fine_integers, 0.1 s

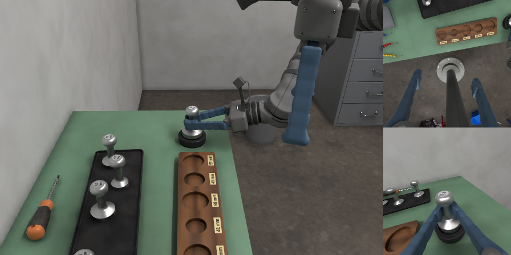R 543 -452 61, 95 -21 -24, -21 -98 0, 10. L 415 -31 329, 0 0 -100, -39 -92 0, 124. Camera 604 403 580, -7 -85 -53, -100 7 0
54326,-45166,6148,23632,-2555,18426,964,41469,-3081,32890,-30790,6238,0,12400

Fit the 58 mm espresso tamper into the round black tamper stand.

54336,-45065,5395,23642,-2561,18418,138,41465,-3072,32892,-30791,6236,1,12400
